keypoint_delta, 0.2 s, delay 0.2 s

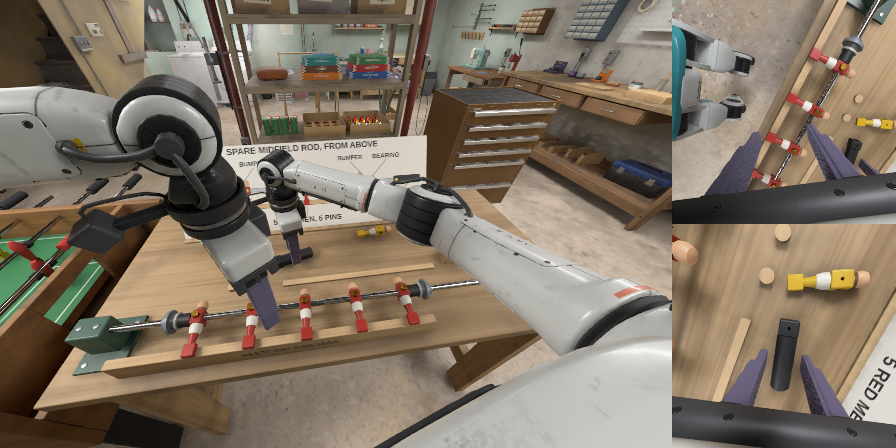R -119 479 415, 0 100 0, -38 0 92, 50. L -122 318 177, 0 100 0, -69 0 72, 70. Base. Head -22 42. Camera 1357, 0 67 74, 100 0 0

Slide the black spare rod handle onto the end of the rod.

R500520500499499500499499500 B500500500 E501500
